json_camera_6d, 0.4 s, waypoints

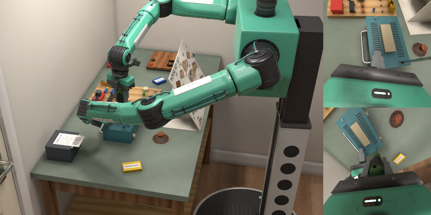R -167 -31 1898, 0 83 56, 83 31 -47, 33. L -235 60 2016, 33 24 91, 89 26 -38, 0. Base. Camera 1245, 0 -83 -55
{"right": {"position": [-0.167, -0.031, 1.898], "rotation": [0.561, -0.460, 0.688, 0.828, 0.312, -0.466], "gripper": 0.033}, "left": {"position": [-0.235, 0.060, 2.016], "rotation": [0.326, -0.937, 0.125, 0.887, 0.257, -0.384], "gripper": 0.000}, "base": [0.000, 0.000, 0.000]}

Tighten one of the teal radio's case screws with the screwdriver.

{"right": {"position": [-0.169, -0.029, 1.902], "rotation": [1.000, 0.001, -0.001, -0.001, 0.555, -0.832], "gripper": 0.023}, "left": {"position": [-0.234, 0.068, 2.022], "rotation": [0.326, -0.935, 0.138, 0.888, 0.253, -0.385], "gripper": 0.000}, "base": [0.000, 0.000, 0.000]}
